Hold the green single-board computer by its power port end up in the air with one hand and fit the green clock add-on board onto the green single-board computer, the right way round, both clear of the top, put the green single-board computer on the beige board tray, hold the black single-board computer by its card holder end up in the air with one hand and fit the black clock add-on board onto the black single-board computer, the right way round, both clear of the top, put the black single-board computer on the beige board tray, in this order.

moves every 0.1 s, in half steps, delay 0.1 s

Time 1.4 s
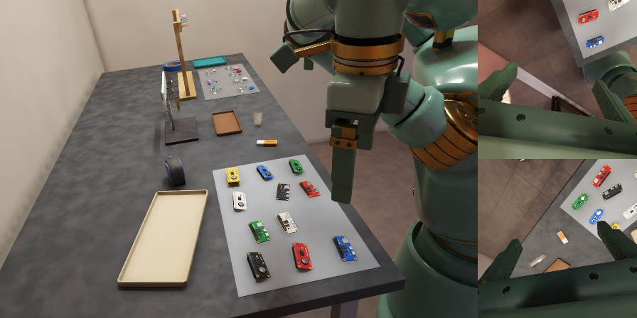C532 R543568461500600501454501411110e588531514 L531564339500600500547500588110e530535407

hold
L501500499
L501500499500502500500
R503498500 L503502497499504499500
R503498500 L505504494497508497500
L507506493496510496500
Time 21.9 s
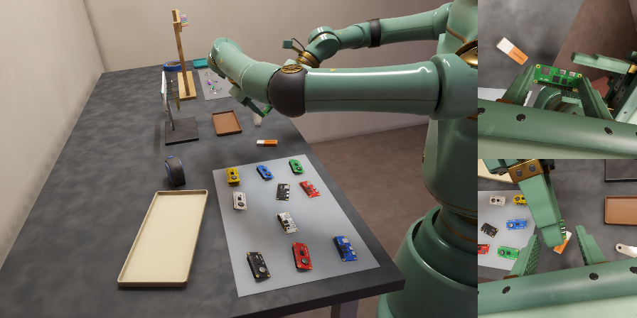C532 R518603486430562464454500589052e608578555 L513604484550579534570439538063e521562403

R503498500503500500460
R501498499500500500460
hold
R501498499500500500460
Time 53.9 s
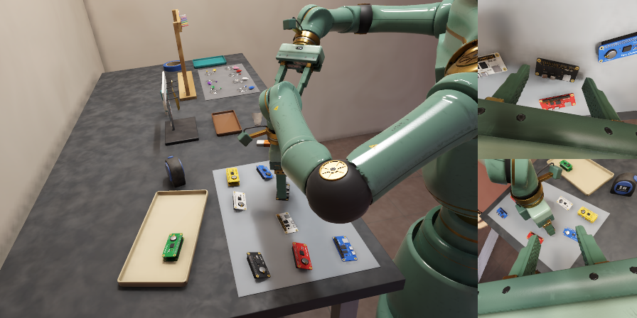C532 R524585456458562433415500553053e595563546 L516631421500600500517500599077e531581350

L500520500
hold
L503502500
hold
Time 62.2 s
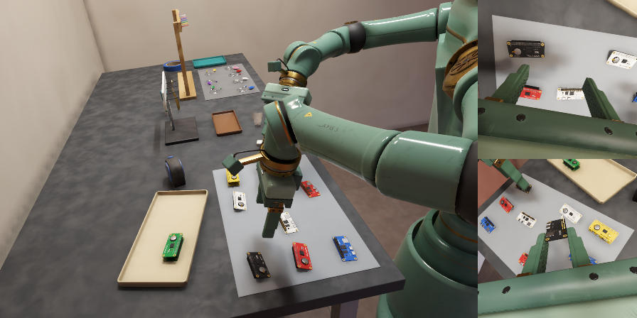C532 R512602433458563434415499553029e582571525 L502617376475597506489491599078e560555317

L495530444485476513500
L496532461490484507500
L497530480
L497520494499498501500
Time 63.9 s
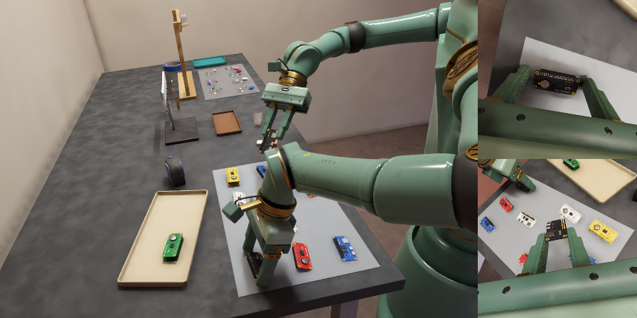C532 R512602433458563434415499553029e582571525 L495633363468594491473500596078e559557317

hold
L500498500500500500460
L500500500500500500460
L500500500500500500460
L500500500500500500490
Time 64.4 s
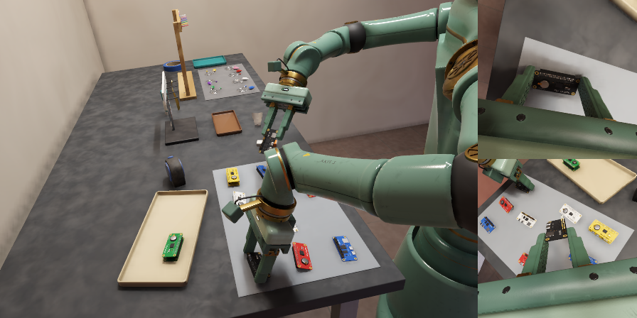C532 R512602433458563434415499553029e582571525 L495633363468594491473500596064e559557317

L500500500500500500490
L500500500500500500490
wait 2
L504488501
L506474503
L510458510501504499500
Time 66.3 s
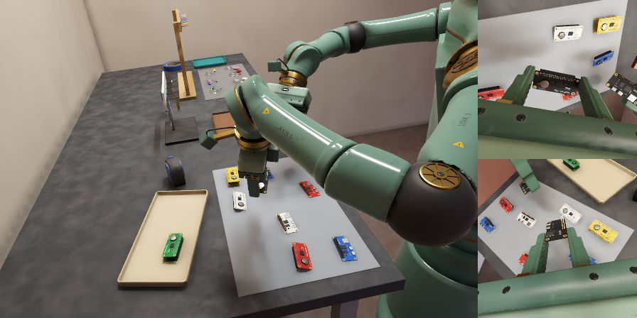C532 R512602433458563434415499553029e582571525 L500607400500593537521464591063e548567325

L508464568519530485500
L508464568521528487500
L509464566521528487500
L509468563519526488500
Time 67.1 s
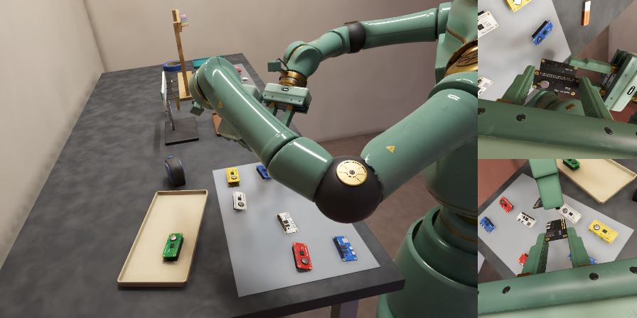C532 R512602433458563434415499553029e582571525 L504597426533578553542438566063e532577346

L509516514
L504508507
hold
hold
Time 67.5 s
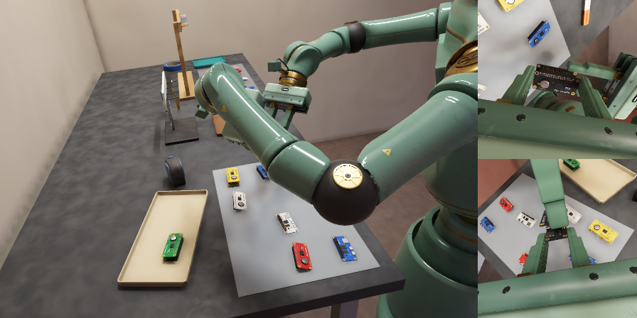C532 R512602433458563434415499553029e582571525 L505600429533578553542437566063e532579347

hold
L501500499500498497500
L501502501
L503502503500500500500
L504504504
L504504504
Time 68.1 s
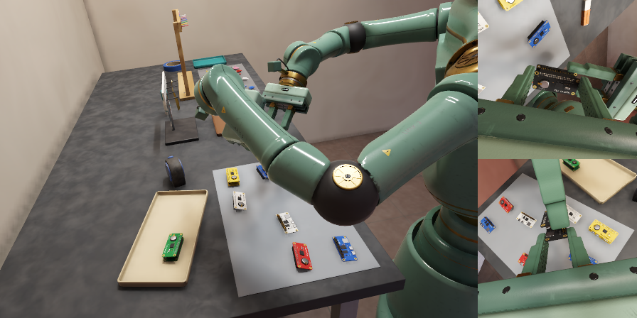C532 R512602433458563434415499553029e582571525 L505600429534578553541437566063e532579348

L504504504
L504504504
hold
L503504503
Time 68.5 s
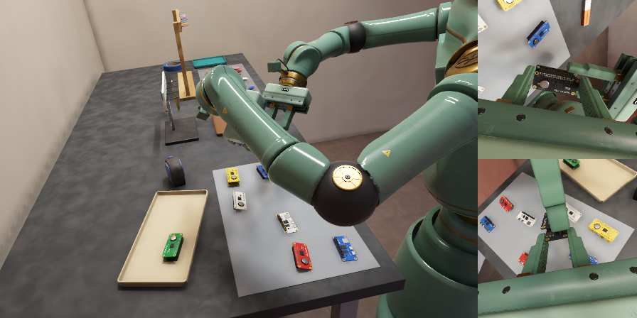C532 R513603433458563435415499553029e582571525 L506601430533578553541437566063e532580348

hold
hold
L504502501500500500524
hold
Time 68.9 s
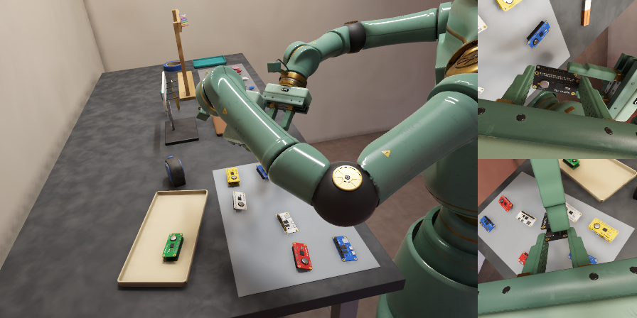C532 R513603433459563435415499553029e582571525 L506601430533578553541437566063e532580348

hold
hold
R502496504499500501500 L500496503501500499500
R501488523493500504500 L496484519508498494500
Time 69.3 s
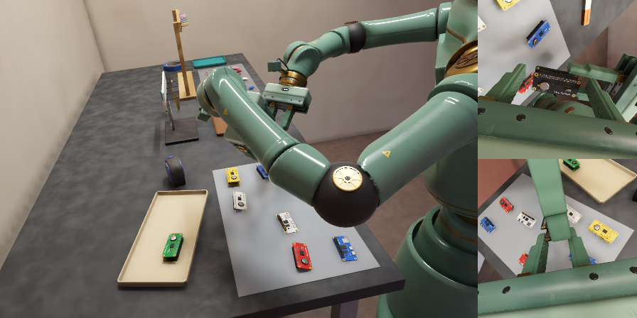C532 R512602433458562434415499553029e582571525 L506602430534578553541437566087e532580348

R499478545488498507500 L493470540515498490500
R498468567480496509500 L491458560524498487500
R497460579475496512500 L490454572529496484500
R494456585475496515500 L490452578532496481500
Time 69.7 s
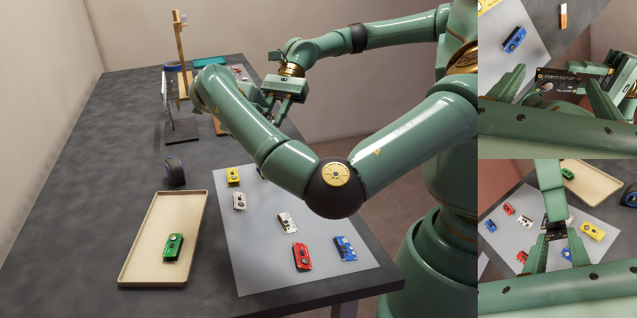C532 R512597444456552427415500552029e587575533 L504595440539566564534425557087e529581353

R496458586475498515500 L490454581533496479500
R496458586474498514500 L491456582535494481500
R494458585474496514500 L493456584533494482500
R494456585475496515500 L493456584533494482500
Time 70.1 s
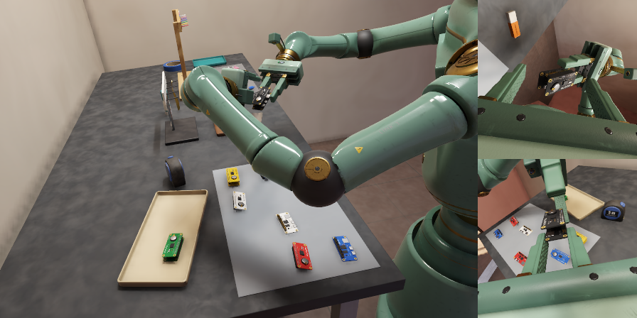C532 R511588464453533418414500550029e597583543 L502585458545542579520409537087e526585366

R494458585475496515500 L491456585535494483500
R494458585475498515500 L494456588535496483500
R494458582475498515500 L496456589535496483500
R496462568478498512500 L497462579529494486500
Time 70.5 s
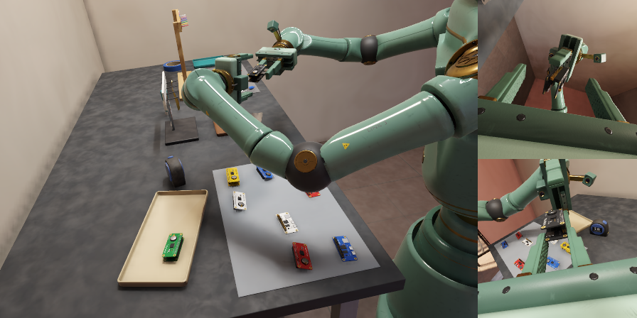C532 R509579482452512413412500548029e603589547 L500576477547515587507401514087e526590381

R497472552483498509500 L499470562524494489500e513520565
R499484527492498506500 L500482533514496494500e511516541
Le505508515
R500498497
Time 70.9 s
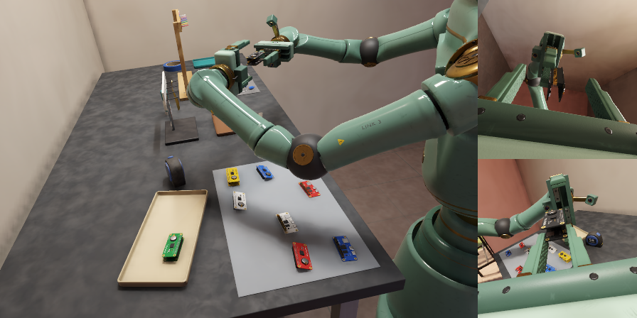C532 R509574492453500412412499547029e605591546 L500571488545500589500400500087e528593394

hold
hold
hold
L507500510500502500460
L512500519499502499460
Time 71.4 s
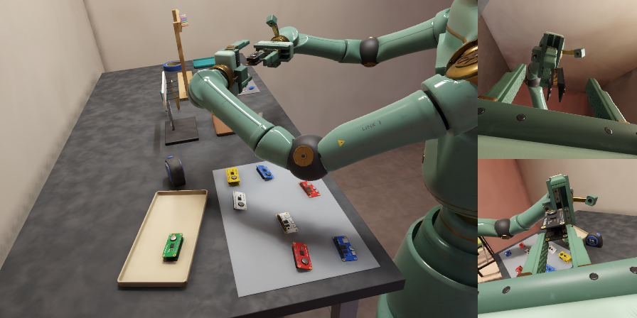C532 R509574492453500412412499547029e604591546 L500571488545500589500400500087e528594394

L513500524497502500462
L513500521497502500500
L509500511
L504498504
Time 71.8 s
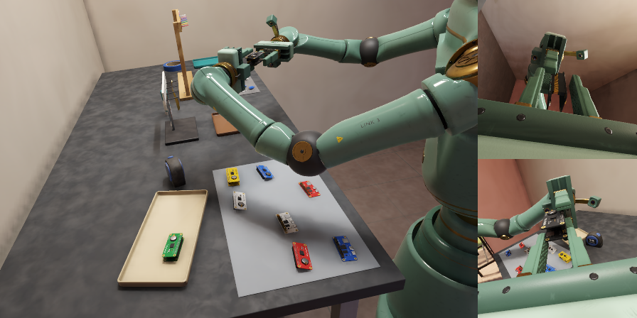C532 R509574492453500412412499547029e604591546 L502571493547501588499400501038e528593398

hold
L501498499
L501498499500500500462
L501500499
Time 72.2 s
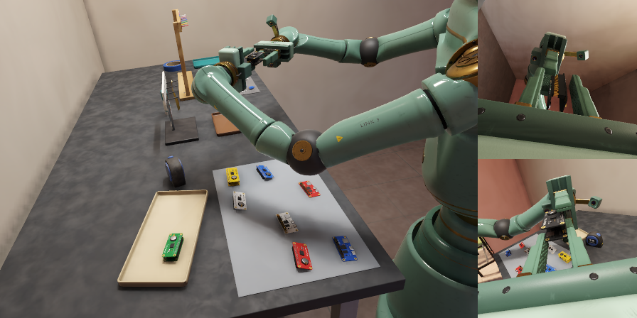C532 R509574492453500412412499547029e604591546 L503571493547501588499400501038e528593398

hold
L501502499
L501502499
hold
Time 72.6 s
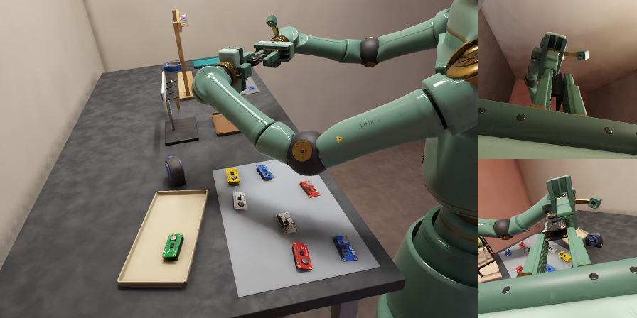C532 R509574492453501412412499547029e604591546 L503572493547501588499400501016e528593398

hold
hold
L500500500500500500540
L500500500500500500540
L501500499500500500540
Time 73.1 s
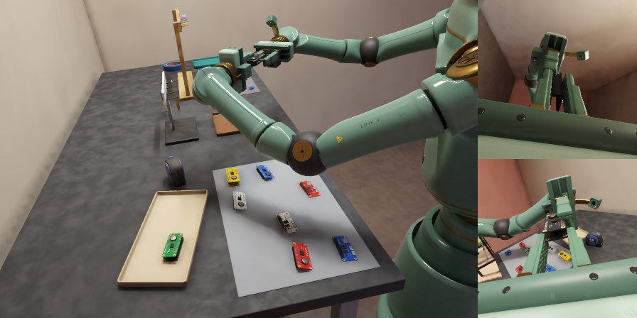C532 R509574492453501412412499547029e604591546 L502572493547501588499400501030e528593398

L501498499500500500532
hold
L503498500
hold
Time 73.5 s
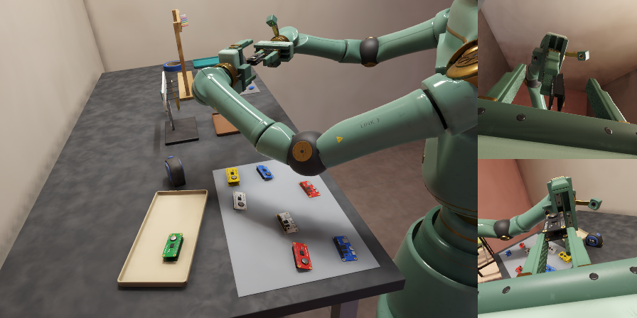C532 R509574492453500412412499547029e604591546 L502572493547500588499400501088e528593398

R503502494501500499500 L501502490494500503500
R502506486507502496500 L501506476488502507500
R502508474515502492500 L500508462482502510500
R503512467521502489500 L501510455476502513500
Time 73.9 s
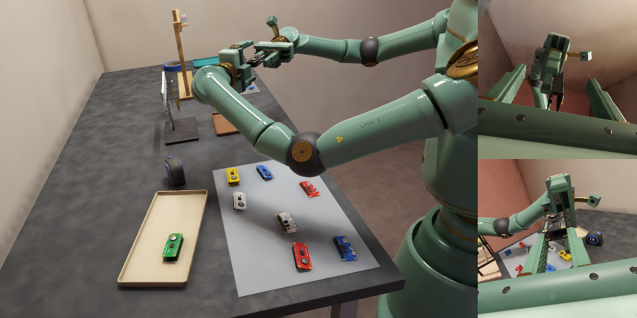C532 R509575490453503412412500547029e604590547 L502573491547506588501400506088e527592396

R506514464519504488500 L504512452471504516500
R506514464519504488500 L504512452471504516500
R504514463522502488500 L506512453471504516500
R504514463522502488500 L504514455471504516500
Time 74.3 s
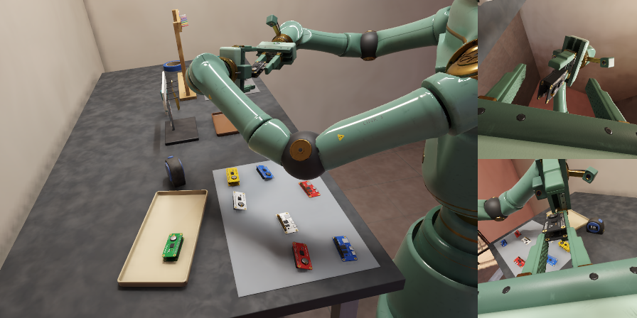C532 R509578483452520415413500549029e603585548 L503575481547528584512404525088e524587387

R504514463522504488500 L506514456471504516500
R504514463522504488500 L507514457471504516500
R504514463522502488500 L507516457472504518500
R504516460521502487500 L507520457472504518500
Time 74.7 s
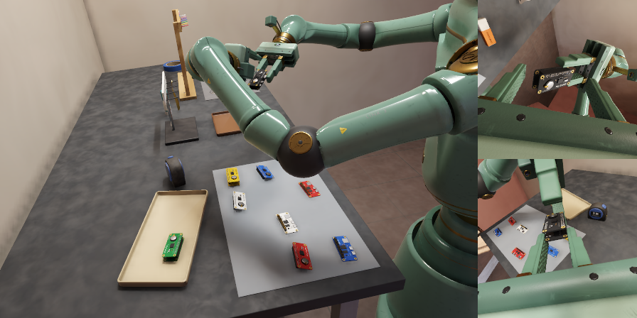C532 R510581475452538421414500551029e600577548 L504579471544551574524414544088e522580380

R504514460521504487500 L507520460472504518500
R503514462521504489500 L507522460471504519500
R505512466520502491500 L507522466475502518500
R503510473517502491500 L508520474479502513500
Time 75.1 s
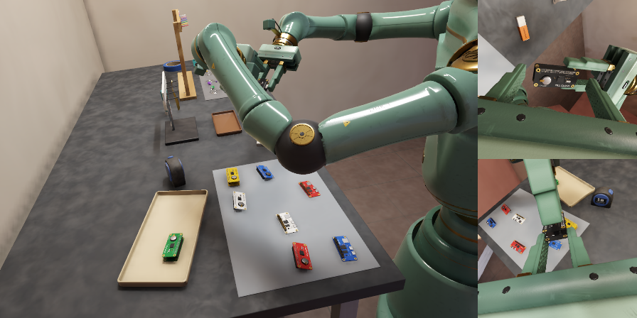C532 R510585466455554429415499553029e594569545 L505583462537570561536429560088e522575375

R502506483511502494500 L507514484486502509500
L504504493
hold
hold
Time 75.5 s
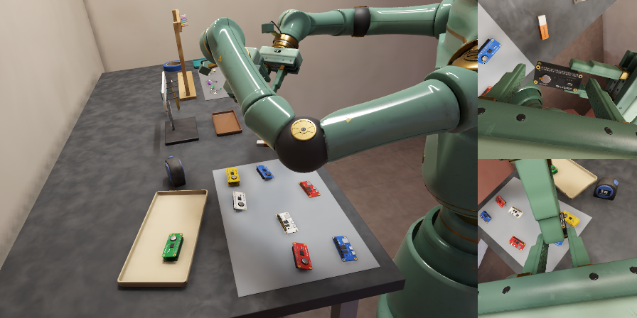C532 R511587462457562434416499554029e591564542 L506586458532579553542438567088e521573372

L501500501500500500460
L501498501500500500460
L503498500500500500460
L501498499500500500490
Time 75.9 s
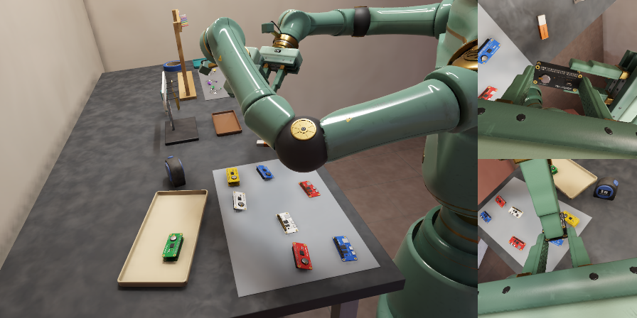C532 R511587462457562434416499554029e591564542 L506586459532579552542438567064e521573373

L501498499500500500490
L500498500500500500490
hold
L501498499
L500496497
L500494497
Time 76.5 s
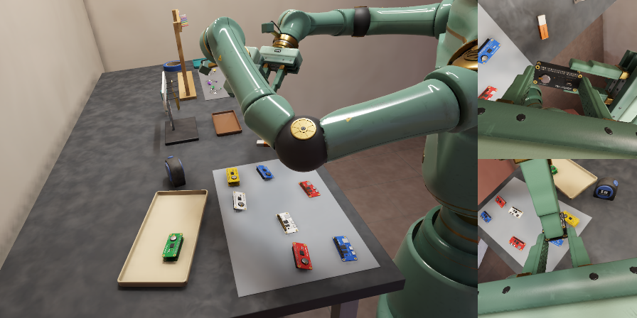C532 R511587462457562434416499554029e591564542 L506586459532579552542438567063e521573373

hold
L500496497
hold
R501498499
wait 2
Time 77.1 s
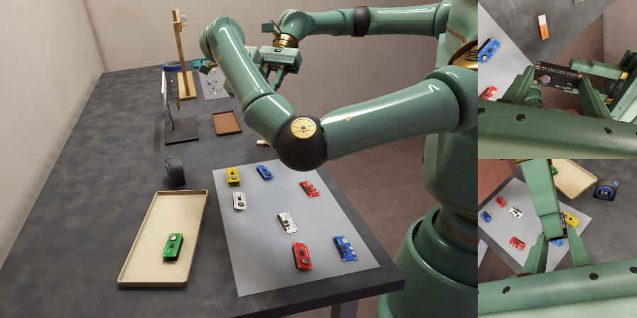C532 R511586462457562434416499554029e591564542 L506586459532579552542439567063e521572373

R501500501
hold
R501498499
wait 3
R501500501500500500531
hold
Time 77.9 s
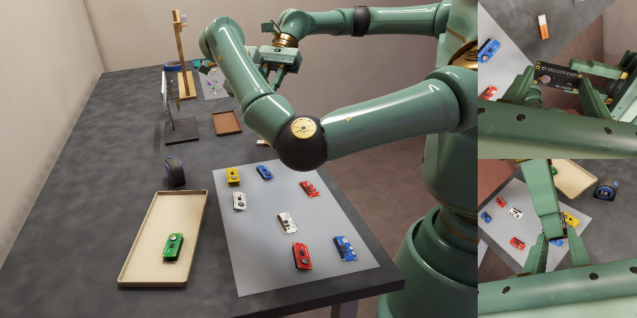C532 R510586462457562434416499554029e591564542 L506586458532579552542438567063e521572373

hold
R501498499
hold
R506494505 L498500496
R513486518 L494504486
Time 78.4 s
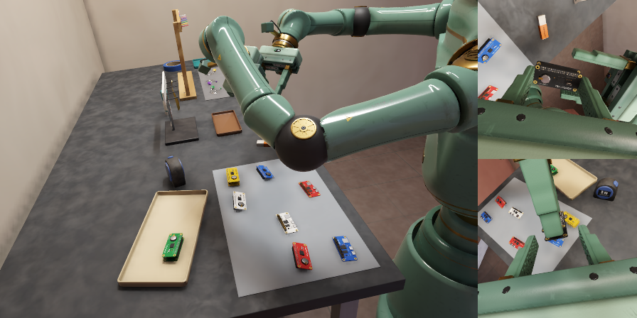C532 R510586462457562434416499554060e591564542 L506586458532579552542438567063e521572372

R524470533 L479512470496498502500
R535452547 L462522453490492505500
R543442559 L447534439482486508500
R545436567 L437542430476480511500
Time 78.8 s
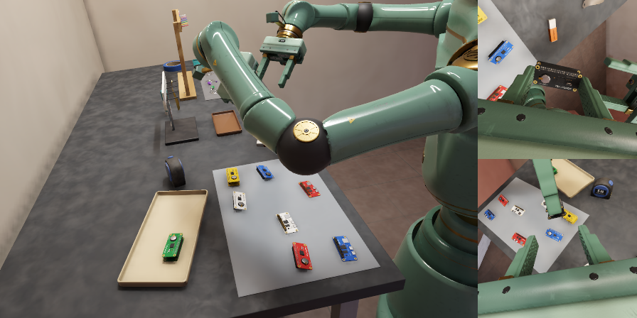C532 R515580469456562435416498554060e596561547 L501589452530581551541441570063e522572369

R539446555 L431544427473478511500
R527460539499498499500 L430546426472478512500
R515478522 L430546426472478512500
R506490508 L430544426472478512500
